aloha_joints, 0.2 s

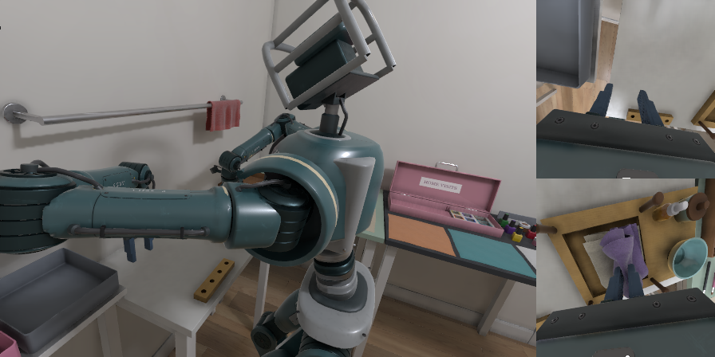R joints 99 49 -118 121 -105 83 -106, 386 -248 102, 7 -28 -96, 0 -96 28, 10. L joints 99 44 -108 112 -89 75 67, 419 167 138, 1 -1 -100, 1 -100 1, 44. Torso joints 392. Base. Camera -58 582 586, 32 -88 -36, -92 -38 10
[1.721, 0.765, -1.890, 1.953, -1.551, 1.316, 1.175, 0.40, 1.721, 0.848, -2.053, 2.115, -1.837, 1.456, -1.852, 0.09, 0.392, 0.000, 0.000, 0.000]

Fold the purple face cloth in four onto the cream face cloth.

[1.721, 0.765, -1.890, 1.953, -1.551, 1.316, 1.175, 0.40, 1.709, 0.826, -2.055, 2.109, -1.843, 1.459, -1.832, 0.07, 0.392, 0.000, 0.000, 0.000]
